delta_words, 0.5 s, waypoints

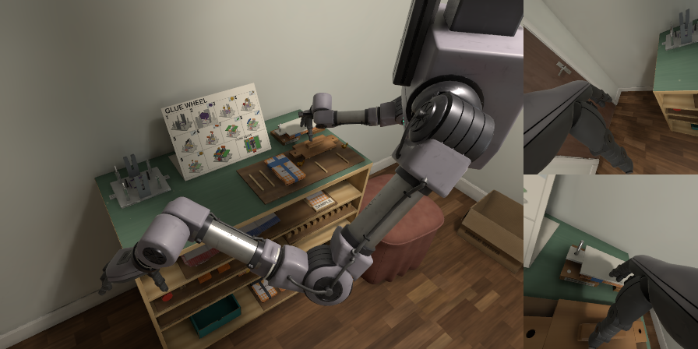R 208 873 1307, 0 100 -1, -16 1 99, 96, tips 15 -13 123, 26 104 125, 5 106 125, -16 106 122, -39 99 105. L -271 697 438, 0 100 0, 97 0 -26, 96, tips 15 12 123, 26 -105 124, 5 -106 125, -16 -106 122, -40 -102 103. Base. Camera 954, 0 65 76, 100 -1 0

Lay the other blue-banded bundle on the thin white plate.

R left 48 down 2 near 79 cw 34 close 1t500500500i500500500m500500500r500499500l499503498 L right 0 B500500500
